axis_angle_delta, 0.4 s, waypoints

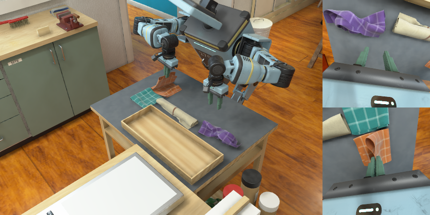R 459 -21 950, 4 -14 -99, 0 -99 14, 3. L 495 363 975, -1 1 -100, -1 -100 -1, 43. Base. Camera 1408 1125 1890, -48 -62 -62, -76 65 -6

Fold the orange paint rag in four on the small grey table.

right position: 0.1 2.3 -2.1; rotation: -1.00 0.00 0.00 6.7; gripper: 0.5
left position: 0.0 0.0 0.1; rotation: -0.60 -0.80 0.04 0.5
base: 0.0 0.0 0.0
